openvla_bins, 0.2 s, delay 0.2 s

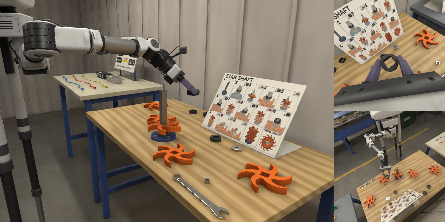R 100 -85 978, 73 64 24, 8 28 -96, 46. Base. Camera 446, 0 -96 -29

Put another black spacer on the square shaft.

106 112 145 128 126 127 81 128 128 128
